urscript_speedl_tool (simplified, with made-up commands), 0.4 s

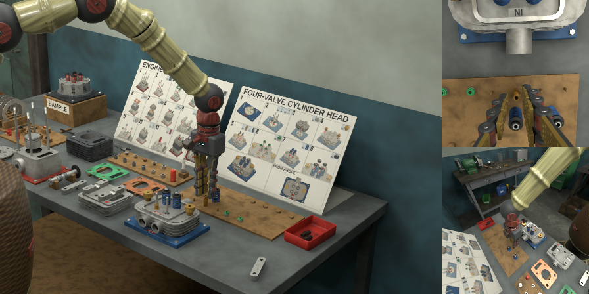R -17 868 1761, 0 100 0, -78 -1 63, 22. Base. Camera 929, 1 38 92, 100 -3 0

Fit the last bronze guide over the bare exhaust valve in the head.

speedl(in_tool([0.000, -0.001, 0.020, 0.00, 0.00, 0.00]), a=5)
rq_move(255)
set_base([0.000, 0.000, 0.000])
